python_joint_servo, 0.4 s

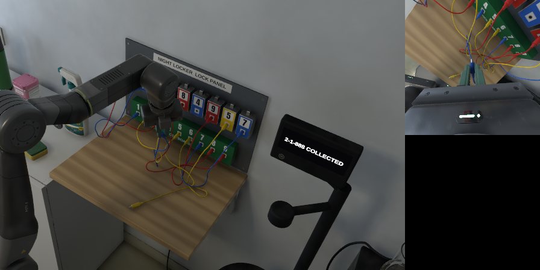R joints 33 20 65 6 81 -58, 473 -314 1077, 25 -3 -97, 40 -91 13, 10. Torso joints 320. Base. Camera -433 -445 1858, 76 1 -65, 12 -99 12
arm.servo_j([0.571, 0.353, 1.136, 0.113, 1.420, -1.006])
arm.gripper.move(0.010)
torso.move(0.320)
base.move(0.000, 0.000, 0.000)

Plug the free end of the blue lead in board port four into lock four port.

arm.servo_j([0.570, 0.424, 1.086, 0.102, 1.132, -0.318])
arm.gripper.move(0.000)
